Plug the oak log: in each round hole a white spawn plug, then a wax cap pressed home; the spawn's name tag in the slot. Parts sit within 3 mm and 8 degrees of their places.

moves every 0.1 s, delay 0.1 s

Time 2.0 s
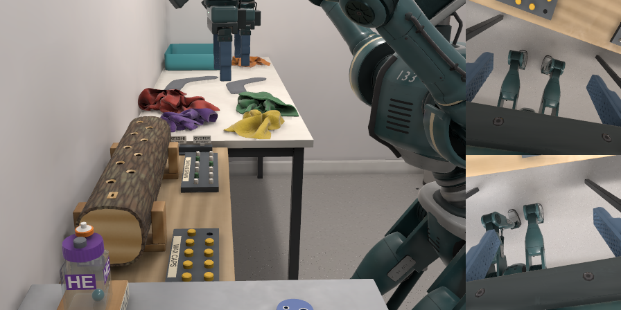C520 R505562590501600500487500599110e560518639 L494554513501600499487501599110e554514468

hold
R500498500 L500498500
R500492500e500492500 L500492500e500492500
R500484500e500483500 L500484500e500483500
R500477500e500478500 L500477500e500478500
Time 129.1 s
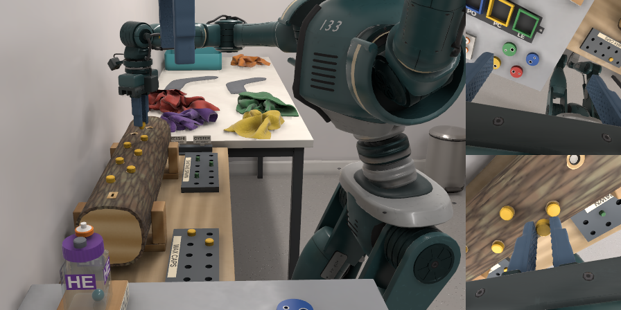C520 R441598574500600499538501593017e496549624 L483527408500600499475501597110e552498390

R482508538
R488508524
R494505512
hold
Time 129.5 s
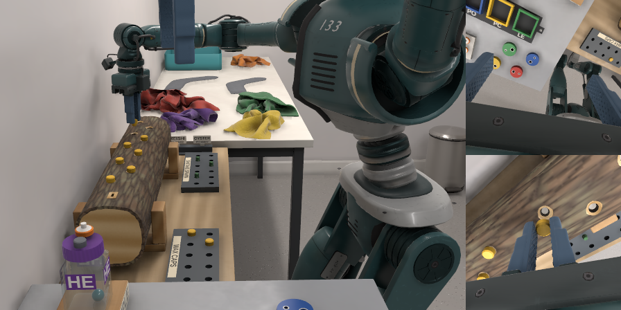C520 R434601589500600499538500593017e499549627 L483527408500600499475501597110e552498390

hold
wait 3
R501500499
hold
R500500499
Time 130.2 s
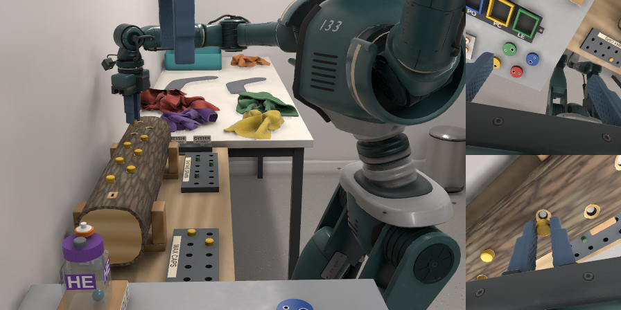C520 R434601589500600500538500593017e499549627 L483527408500600499475501597110e552498390

hold
hold
R499509500
R499517500
R499517500
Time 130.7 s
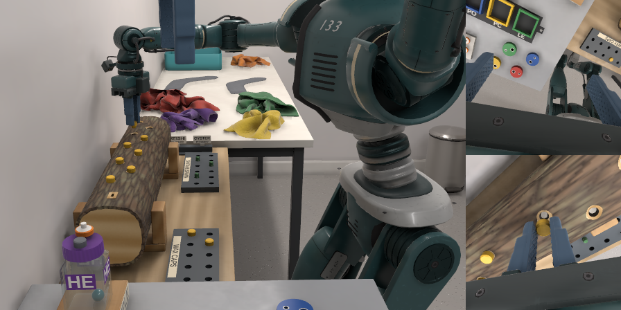C520 R434604589500600500538500593017e499550627 L483527408500600499475501597110e552498390

R500511500
R500506500
R500504500500500500510
R500502500500500500508
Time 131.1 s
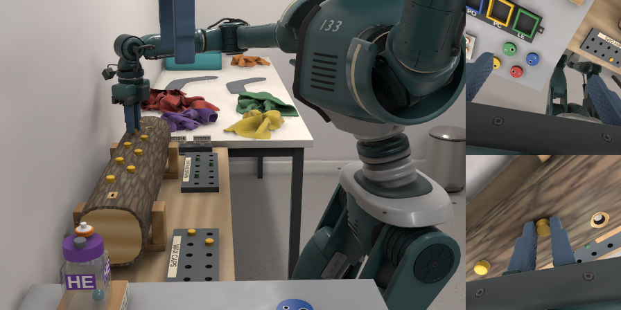C520 R434608589500600500538500593017e499551626 L483527408500600499475501597110e552498390

hold
R500500500
R500498500 L500500500
R500490499
R501482499500500500475
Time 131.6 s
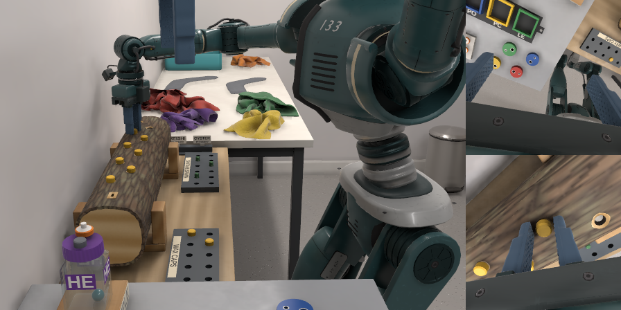C520 R434608589500600500538500593025e499551626 L483527408500600499475501597110e552498390

R501487500
R500496500
R500504500
R500507500
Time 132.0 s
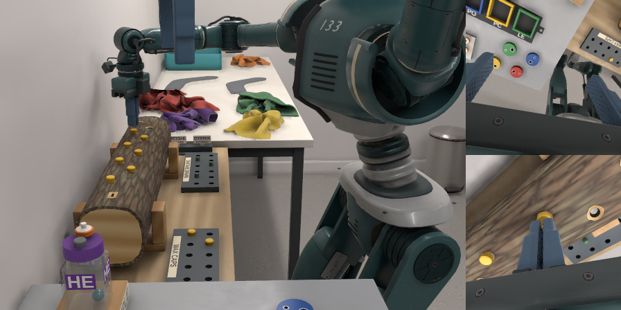C520 R434603588500600500538500593000e499550626 L483527408500600499475501597110e552498390

R500510500
R500512500
R500513500
R500517500
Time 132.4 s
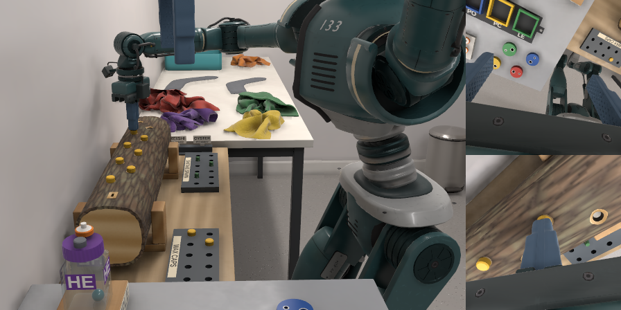C520 R434606588500600500538500593000e499551626 L483527408500600499475501597110e552498390

hold
R500517500
hold
hold
hold
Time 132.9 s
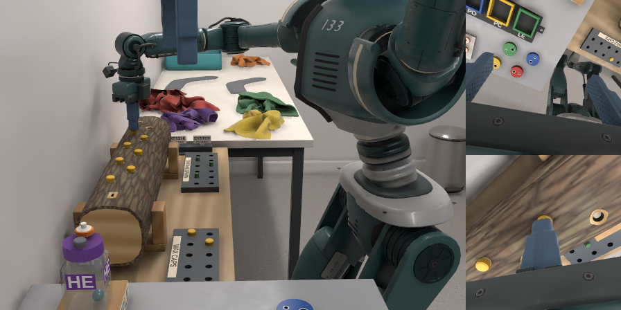C520 R434607588499600500538501593000e499551626 L484527408500600500475500597110e552498390

R499499500
R501484497500499499528
R511481480
R524488461
R530498451e494500495
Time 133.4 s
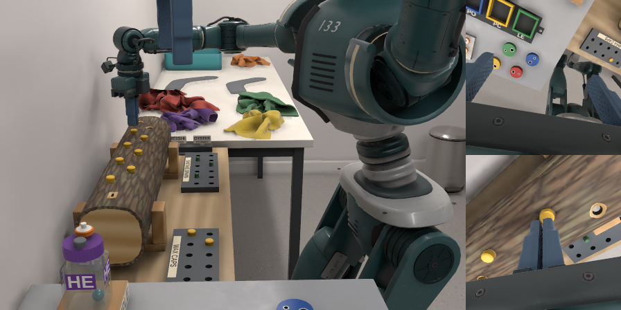C520 R436602585500600500537500593006e499550626 L483527408500600499475501597110e552498390

R529501451e491499493
R528502451e487504488
R529503451e484507484
R529506450e483507483
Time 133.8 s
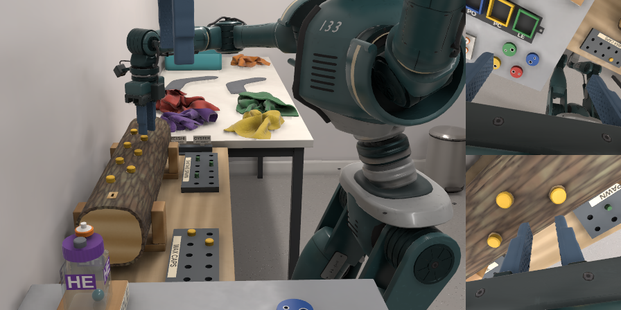C520 R448602565499600500537500593028e495551623 L483527408500600499475501597110e552498390

R528509451e481509479
R528513452
R528515453
R528517453
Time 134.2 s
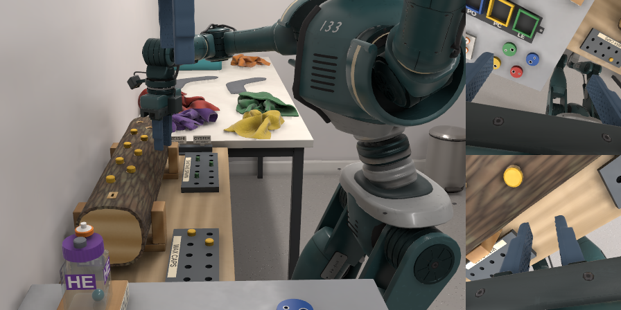C520 R460605544500600500537500593028e487555614 L483527408500600499475501597110e552498390

R528519453
R527521454
R526523455
R526526457
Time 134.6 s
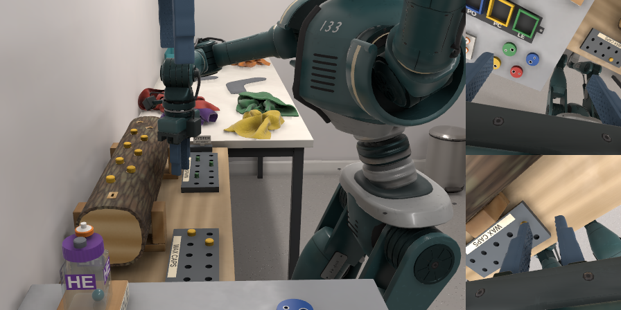C520 R472613525500600500537500593028e480562599 L483527408500600499475501597110e552498390

R525529458
R523532460
R521534464
R515530474
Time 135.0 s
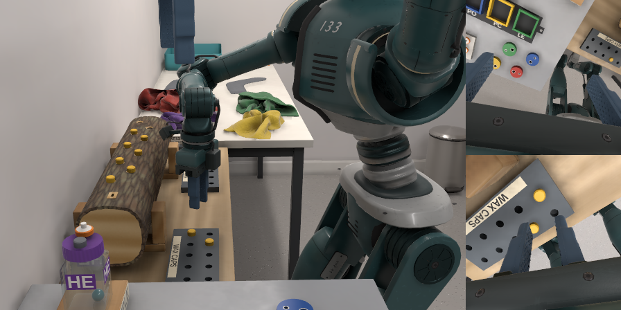C520 R483625507500600501537500593028e477571582 L483527408500600499475501597110e552498390

R509522485
R503512495
hold
hold
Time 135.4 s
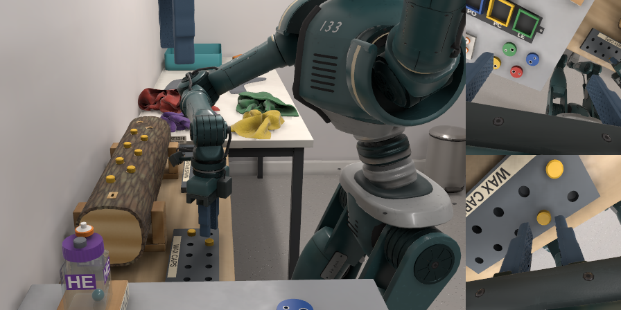C520 R487635499500600500537500593028e478577574 L483527408500600499475501597110e552498390

R500500500
R500501500
R500509500
R500517501
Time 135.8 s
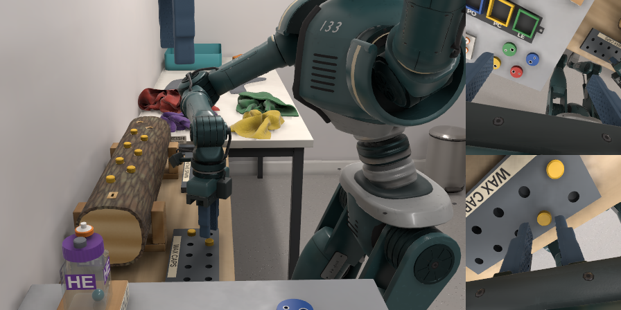C520 R487635499500600500537500593028e478577574 L483527408500600499475501597110e552498390

R500515500
R500509500500501500483
R500504500
R500503500
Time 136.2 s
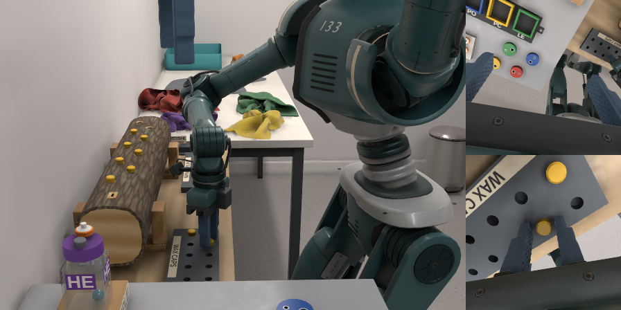C520 R487641500500600500538500593023e479579574 L483527408500600499475501597110e552498390

hold
R500502500500500500491
R500502500500500500491
R500496500499500500492
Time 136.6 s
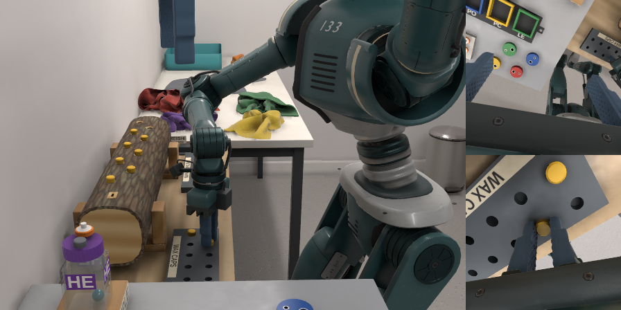C520 R487641500500600500538500593017e479579574 L483527408500600499475501597110e552498390

R500486500
R497473507500500500500
R491464520
R486462532
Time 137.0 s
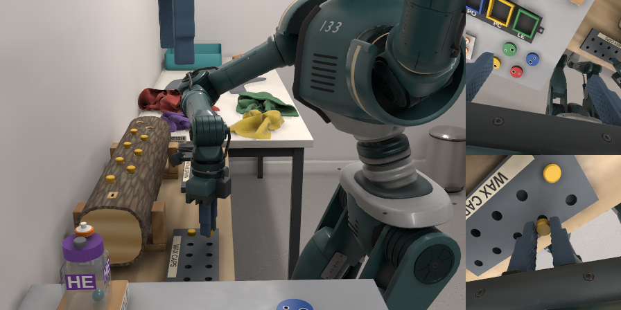C520 R486633502499600500538501593017e478577575 L483527408500600500475501597110e552498390

R483465539
R482470543
R481473545
R480476546
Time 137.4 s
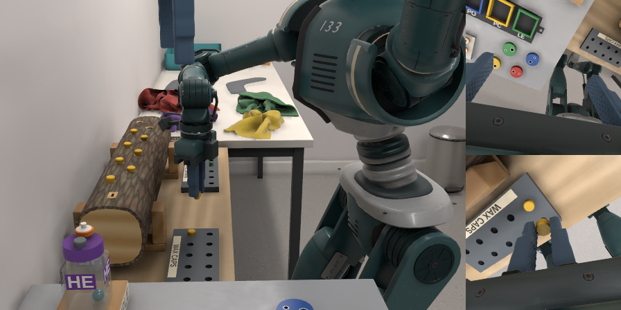C520 R479619518500600500538501593017e478567591 L483527408500600500475501597110e552498390

R480478547
R480480547
R479482548
R479484549
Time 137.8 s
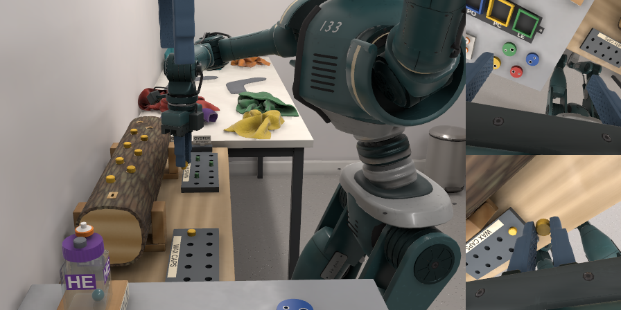C520 R470610538500600499538501593017e485559610 L483527408500600500475501597110e552498390

R479486549
R479487549
R478488550
R478490550
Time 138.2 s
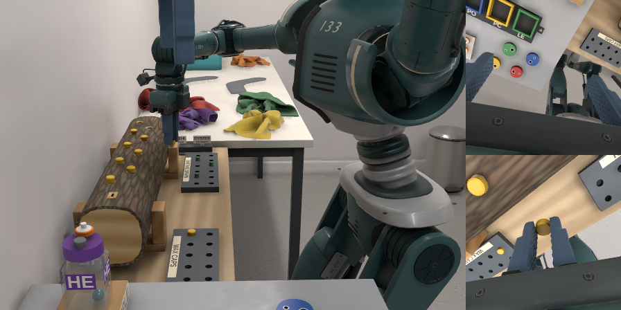C520 R461604559500600499538501593017e496552624 L483527408500600500475501597110e552498390

R478493550
R478495551
R478496551
R478498551
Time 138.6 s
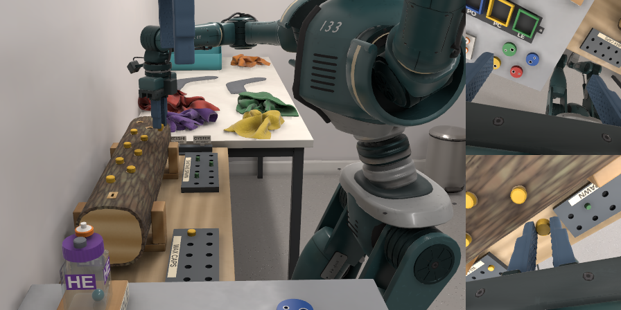C520 R452601580500600499538501593017e506548631 L483527408500600500475501597110e552498390

R478500551
R481502544
R487503532
R492503519
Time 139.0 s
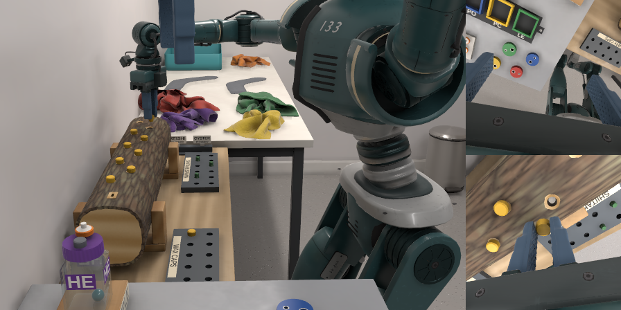C520 R444601600500600499538501593017e510547634 L483527408500600499475501597110e552498390

hold
hold
hold
R499509500
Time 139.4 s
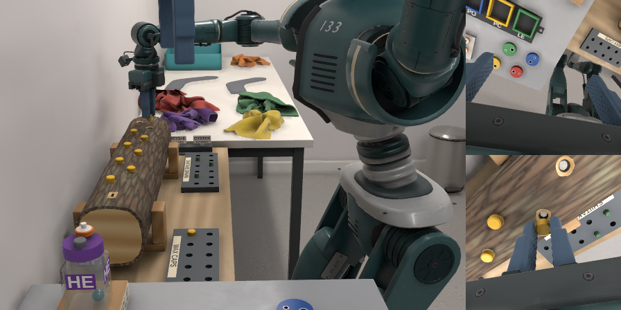C520 R442602603500600500538500593017e511547634 L483527408500600499475501597110e552498390

R499516501
R499517501
R500511500
R500506499
